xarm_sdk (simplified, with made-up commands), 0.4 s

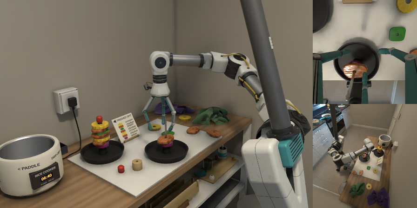R 620 -119 933, 0 1 -100, -53 -85 0, 83, tips 0 -48 199, 42 24 199, -41 24 200. Base. Camera -104 776 1411, 61 -73 -31, -77 -63 -4
arm.set_servo_cartesian([619.8, -119.1, 933.1, -179.8, 0.3, -32.0])
arm.set_gripper_position(404)
arm.move_thumb(0.0, -48.2, 199.1)
arm.move_index(41.5, 24.0, 199.4)
arm.move_middle(-41.2, 24.0, 199.6)
base.move(0.0, 0.0, 0.0)

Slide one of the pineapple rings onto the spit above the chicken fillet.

arm.set_servo_cartesian([705.9, -195.1, 908.0, -179.9, 0.0, -32.0])
arm.set_gripper_position(420)
arm.move_thumb(0.0, -49.8, 199.1)
arm.move_index(42.6, 25.2, 199.4)
arm.move_middle(-42.8, 25.2, 199.6)
